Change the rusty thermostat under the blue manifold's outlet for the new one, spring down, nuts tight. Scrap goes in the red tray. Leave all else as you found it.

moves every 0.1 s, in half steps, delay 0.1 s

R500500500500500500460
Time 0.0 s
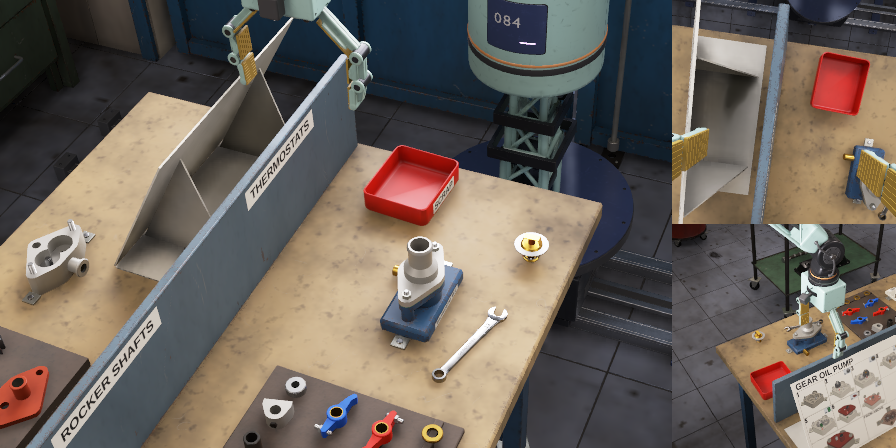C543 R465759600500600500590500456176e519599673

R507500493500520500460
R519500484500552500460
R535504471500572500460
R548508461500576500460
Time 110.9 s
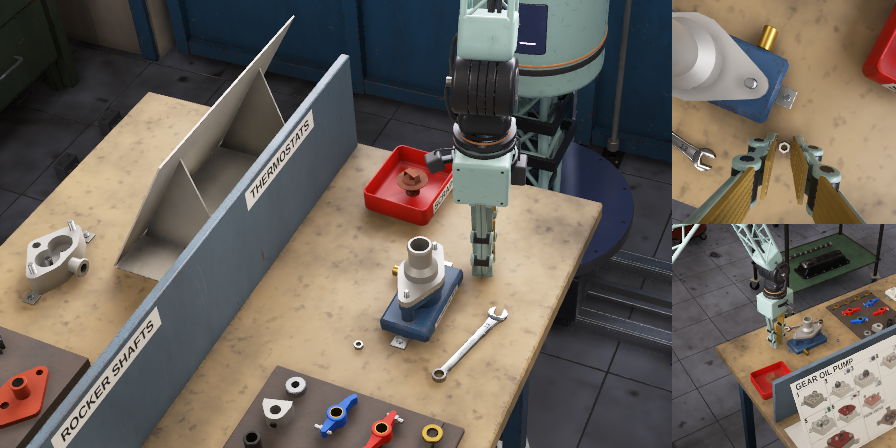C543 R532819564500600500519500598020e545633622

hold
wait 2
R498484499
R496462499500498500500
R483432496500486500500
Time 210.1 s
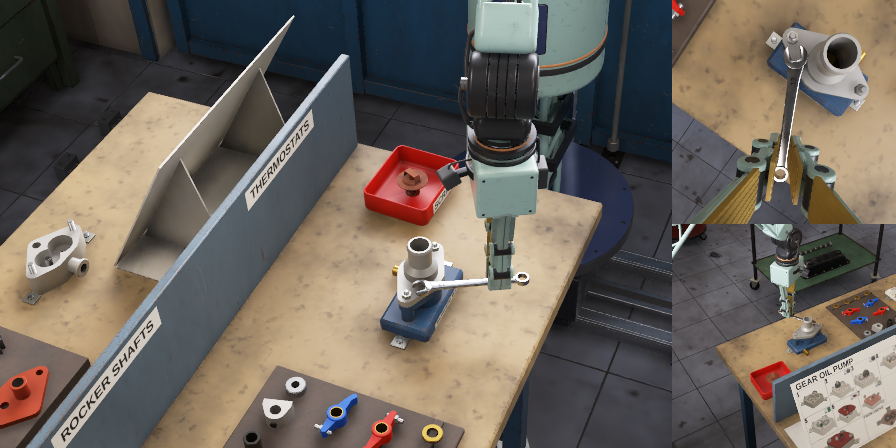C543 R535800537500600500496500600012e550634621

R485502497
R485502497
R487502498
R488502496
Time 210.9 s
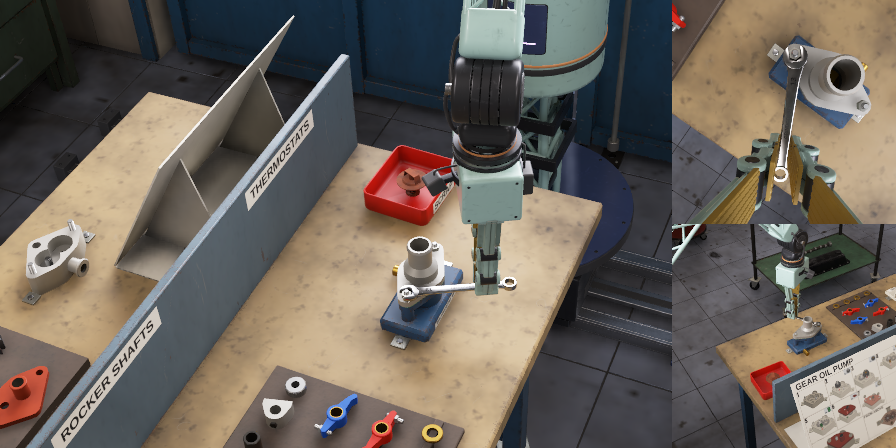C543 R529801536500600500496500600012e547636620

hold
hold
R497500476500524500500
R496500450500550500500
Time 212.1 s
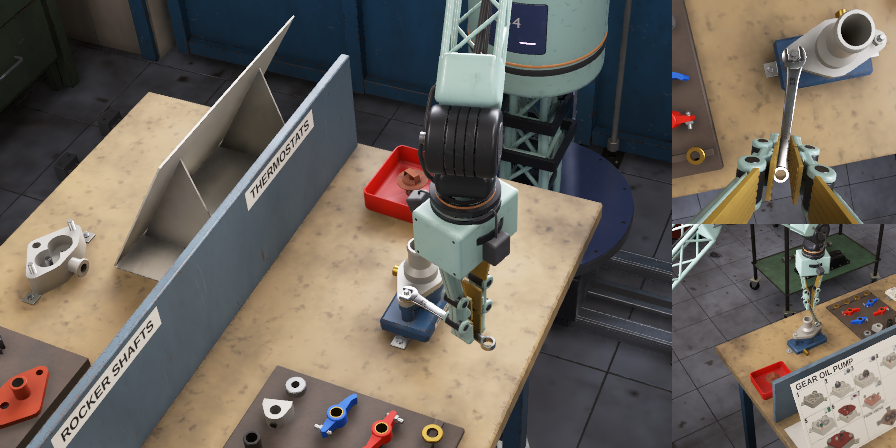C543 R520801513501600503575497566012e542655609

R433502469495570504500
R429502476497572505500
R427500485497572505500
R426500494497572505500
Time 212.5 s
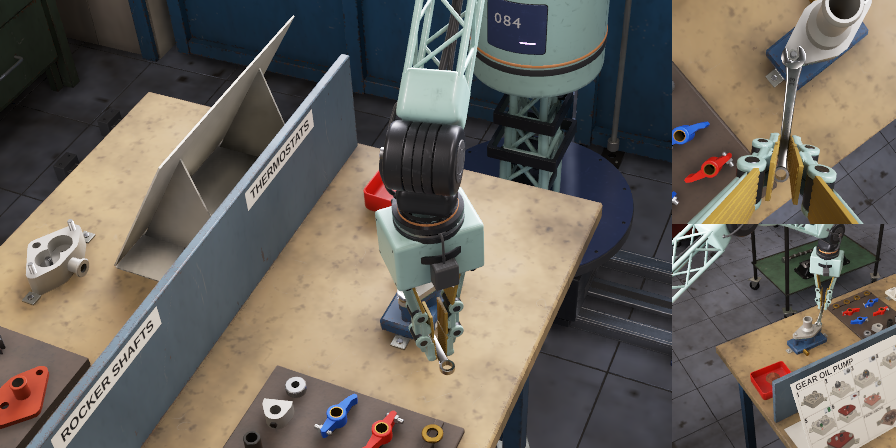C543 R508801506502600502597498524012e535663606

R424500502497572505500
R426500511498572506500
R427500519499572504500
R427500529501574506500
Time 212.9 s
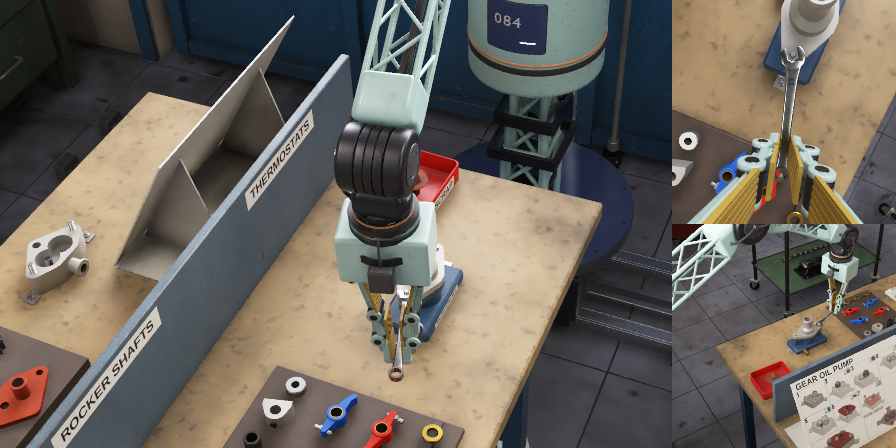C543 R495801506502600500597498477012e527666607

R432500537502574504500
R436500545502574504500
R442500554503574502500
R447500560503574502500
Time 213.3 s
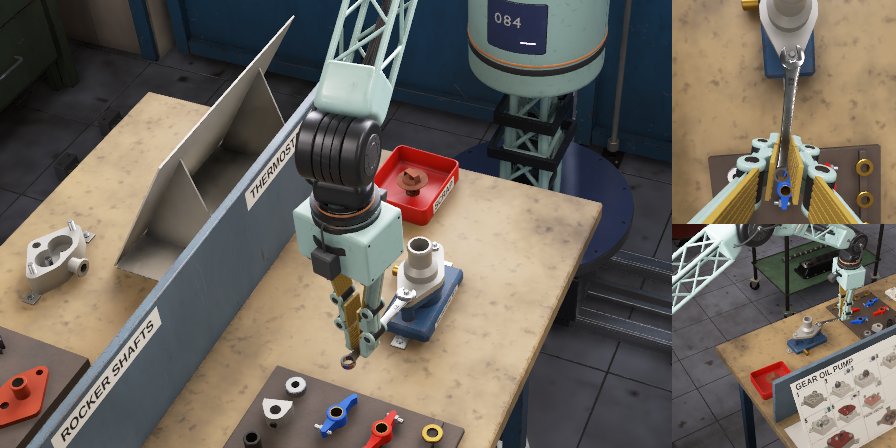C543 R483801511501600498575498434013e520663611

R455500566504576501500
R463500569507574500500
R473500569507566500500
R480500562507556500500
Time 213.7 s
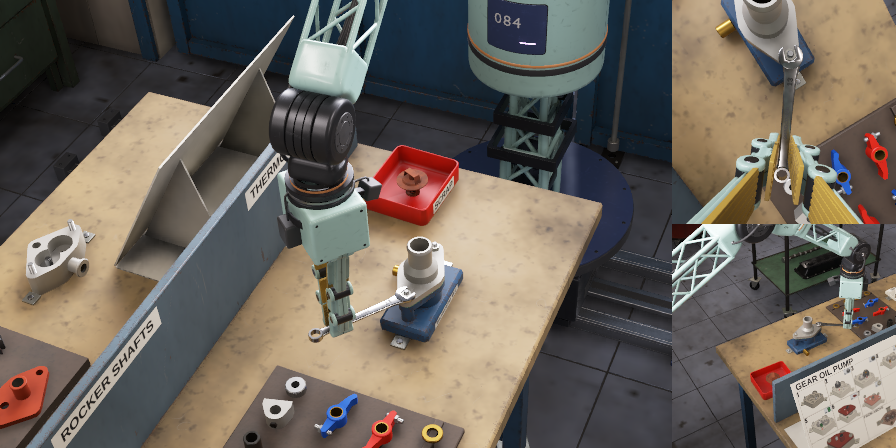C543 R475801521500600496541497409013e515655617

R489500553507548500500
R492500546508538499500
R494500535508526499500
hold
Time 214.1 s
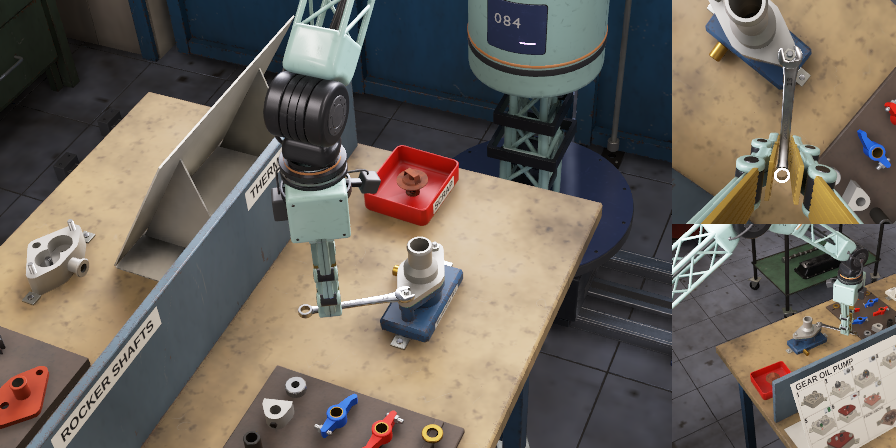C543 R472801530499600497506497400013e514650621

hold
hold
R498500520506512499500
R497500525506518499500
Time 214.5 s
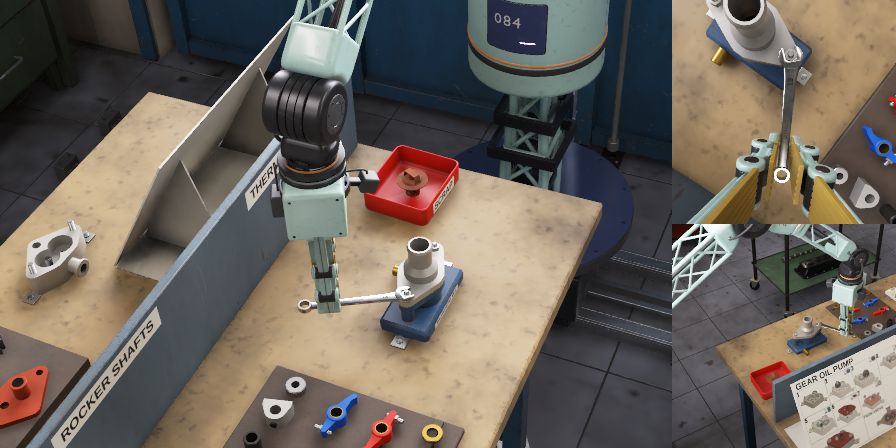C543 R472801531500600498503498400013e514650621

R497500525
hold
R498502523
hold
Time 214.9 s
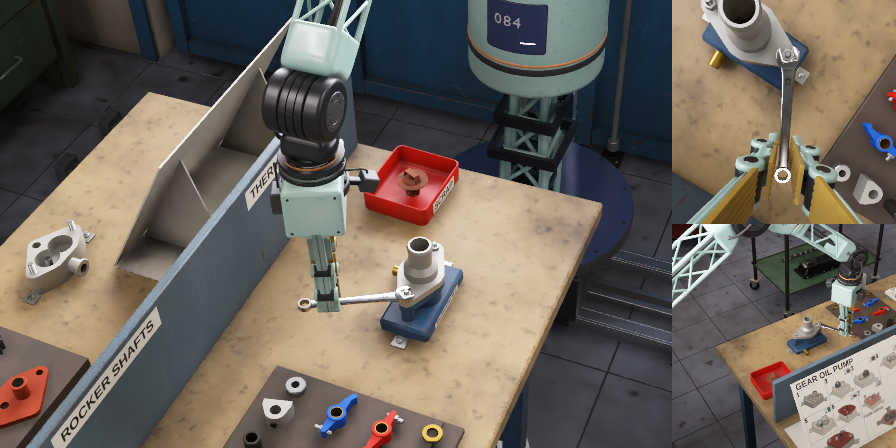C543 R472801532500600497498497400014e514649622

hold
R497502518507502500500
R497502510507494500500
R498502499507486500500
R498502489504482501500
R489502485502486501500
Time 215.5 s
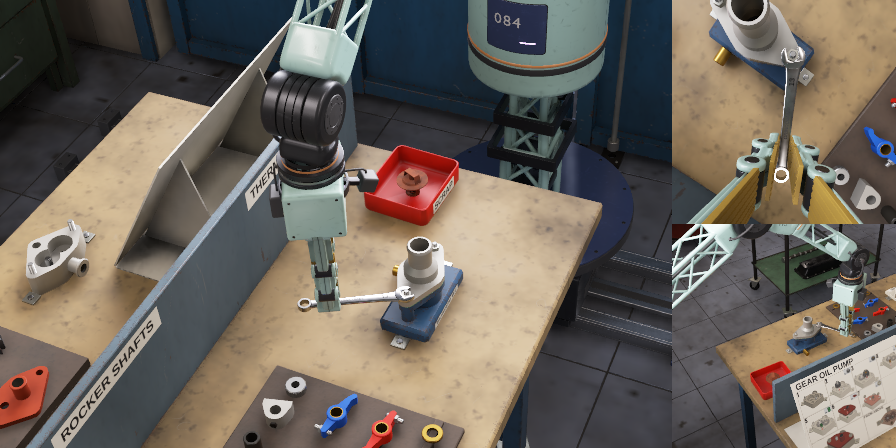C543 R472801532500600499505499400012e514651621

R482500487
R477496491
R480492490498498499500
R490476480498486499500
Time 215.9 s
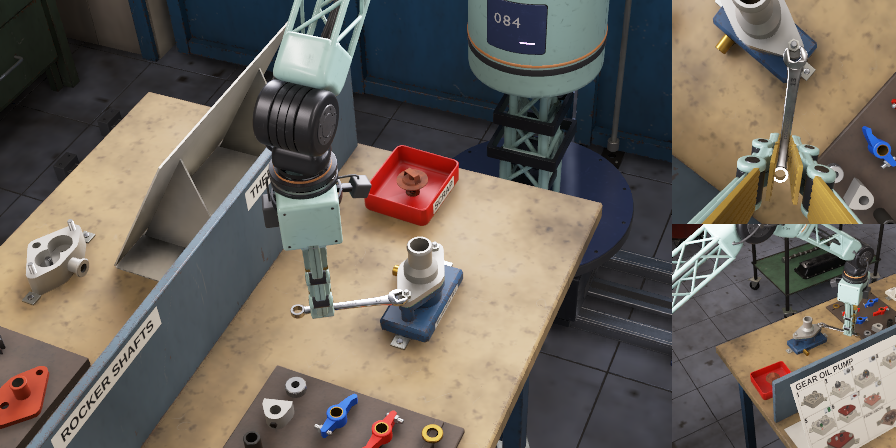C543 R469801529500600501510501401012e512655619

R506466467500474500500
R538462464499464502500
R572474465499458502500
R609490472499456502500
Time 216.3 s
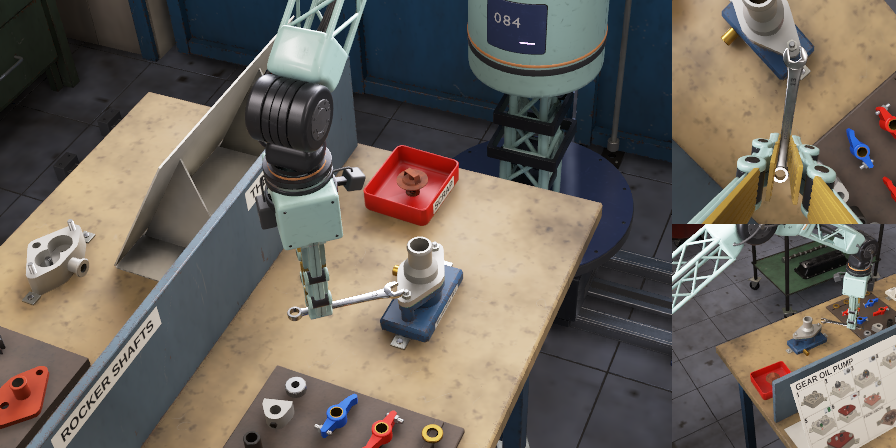C543 R470795524501600500527500404012e514655618

R632508477500458500500
R642534484501458498500
R639552484501456498500
R620570483501456498500
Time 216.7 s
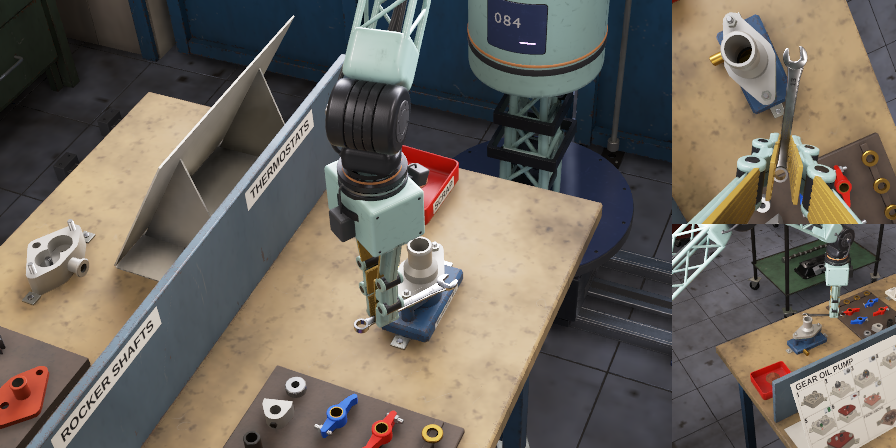C543 R495797519499600500555500416012e529651614

R596578483500460497500
R557582489501476496500
R526572499
R504550501498500496500
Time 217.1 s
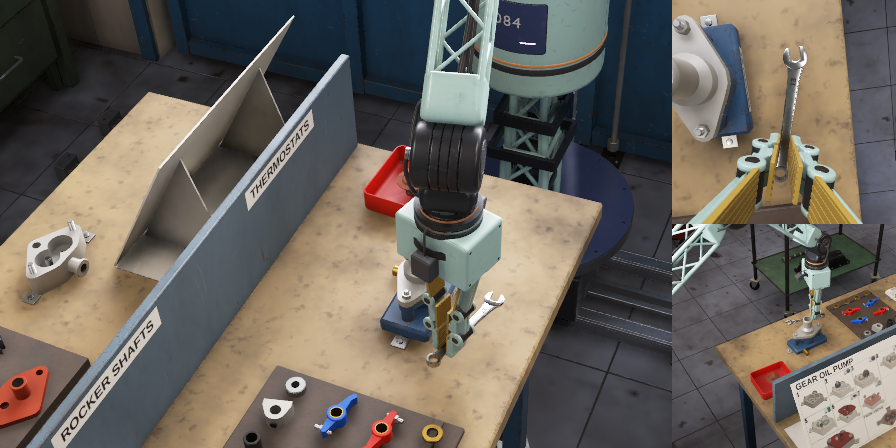C543 R516812516498600501575502434012e539658608

R499528502497500498518
R497510500
hold
hold
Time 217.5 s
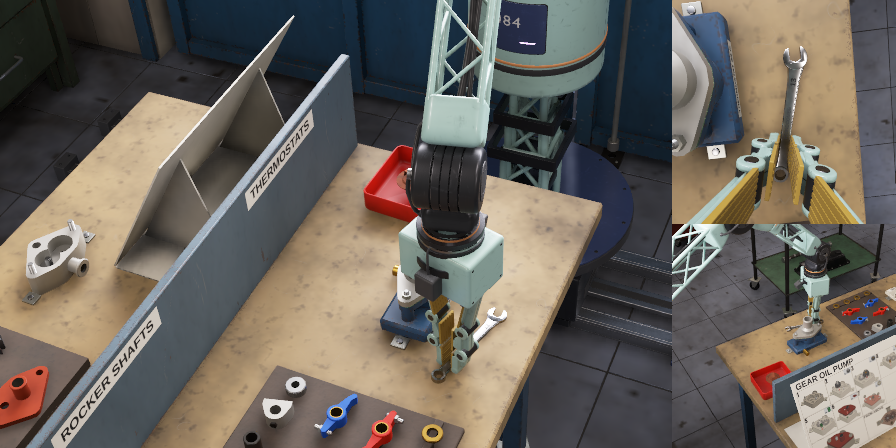C543 R516819516500600500575500434019e539662606

R500500500
hold
hold
R500482500
R500460503
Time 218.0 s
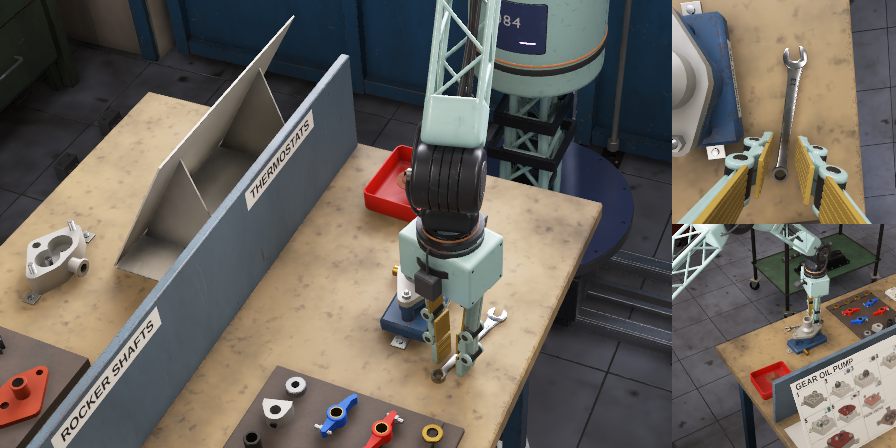C543 R516819516500600500575500434030e539662606

R503422512
R506394522500500500540
R510376537501500498540
R512374548503500500540
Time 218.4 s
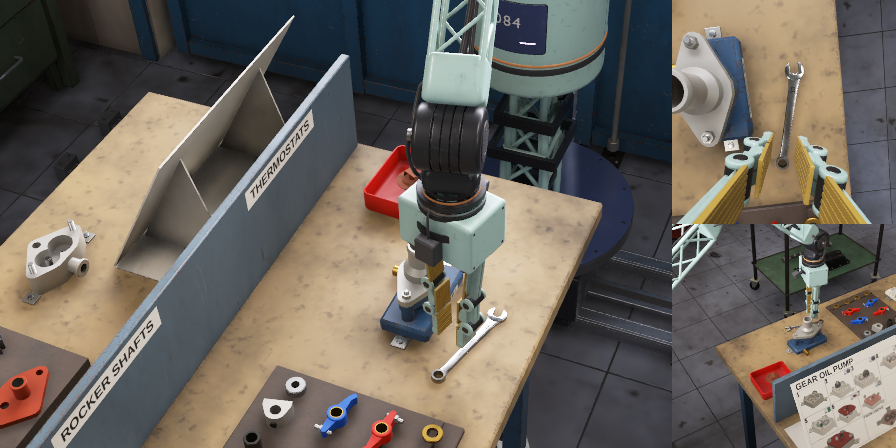C543 R517806518500600499575499434030e540651611

R514382557503500500540
R515390558503500500530
R512416545
R508448530
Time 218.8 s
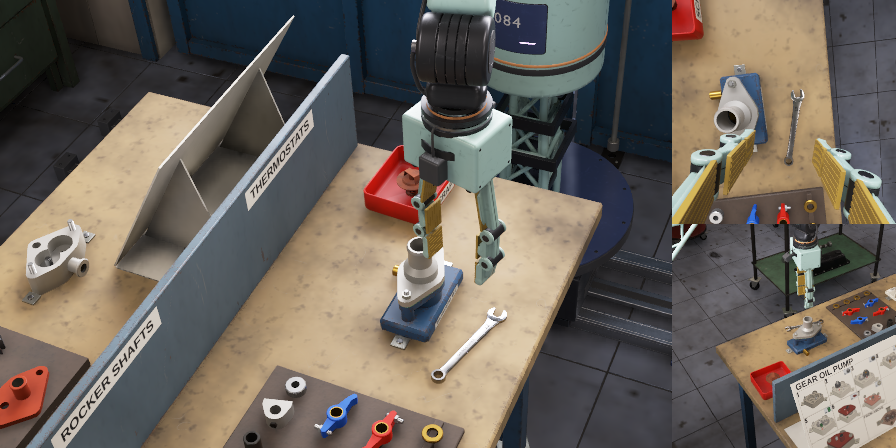C543 R520779530499600498575499434080e543630625

R502480514
R501494506
hold
hold
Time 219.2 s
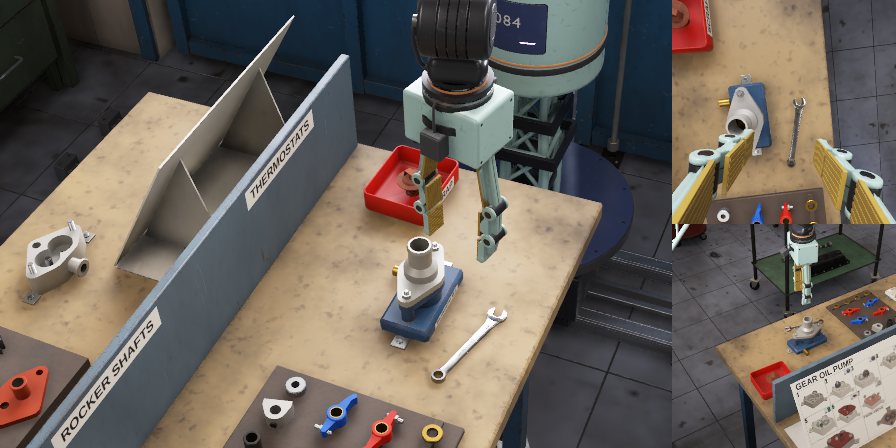C543 R520774533500600499575499434080e544625630

hold
hold
hold
hold
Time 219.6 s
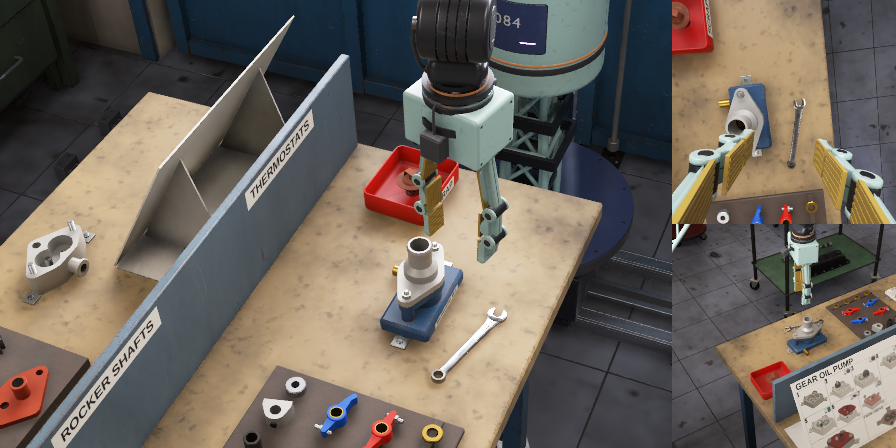C543 R520774533500600500575500434080e544625629

hold
hold
hold
hold
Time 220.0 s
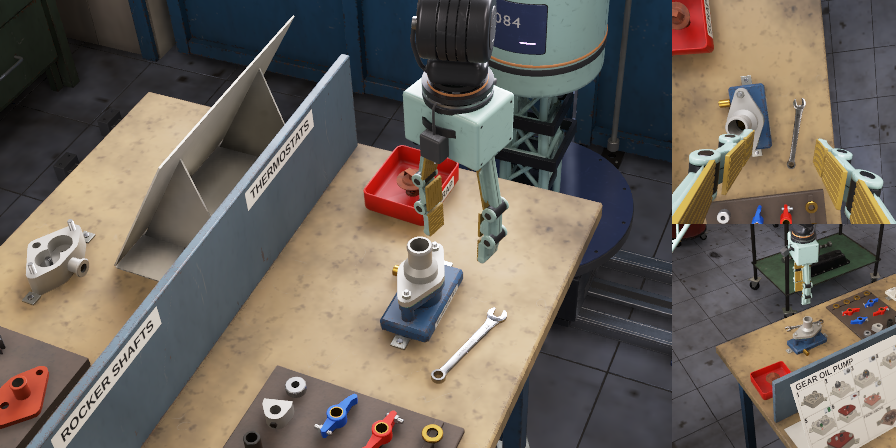C543 R520774533500600500575500434080e544625629

hold
hold
hold
hold
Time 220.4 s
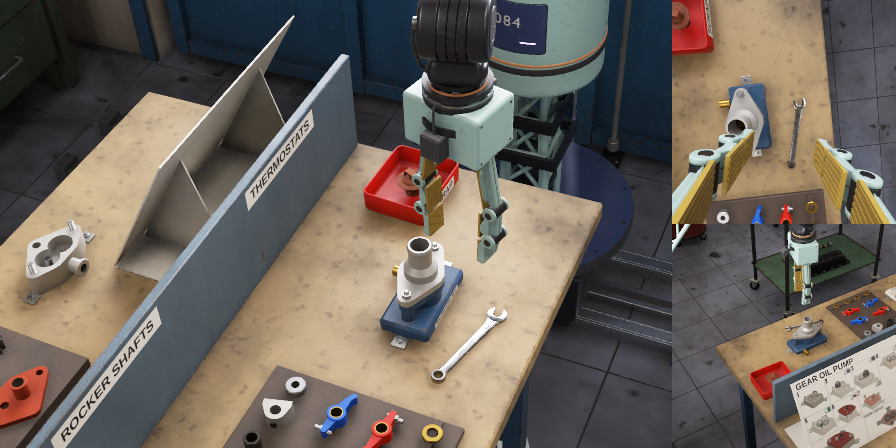C543 R520774533500600500575500434080e544625629

done
